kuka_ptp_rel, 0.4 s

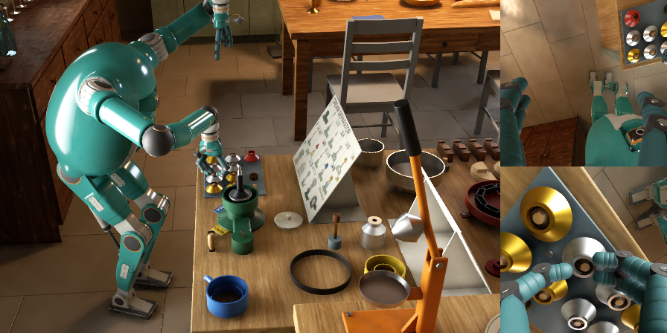R joints 96 58 -77 120 77 -82 -76, 429 -123 772, 5 -1 -100, -94 35 -5, 21, tips 0 -20 129, 12 17 130, -12 17 130. L joints 124 82 -51 115 -55 115 -17, 375 229 1114, 0 0 -100, 0 -100 0, 126, tips 0 75 145, 12 -74 147, -12 -74 147. Torso joints 390. Base. Camera 997 -1829 1871, -21 83 -51, 97 24 -2

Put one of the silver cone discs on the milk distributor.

R: PTP_REL {A1 1.64, A2 0.94, A3 1.44, A4 0.86, A5 2.48, A6 -1.50, A7 -0.07}
R: GRIP(5.1)
R: SET_thumb({thumb_x 0.0, thumb_y 3.2, thumb_z -1.3})
R: SET_index({index_x 0.0, index_y -2.1, index_z -0.4})
R: SET_middle({middle_x 0.0, middle_y -2.5, middle_z -0.7})
L: PTP_REL {A1 0.00, A2 0.05, A3 0.02, A4 0.05, A5 0.03, A6 -0.01, A7 0.01}
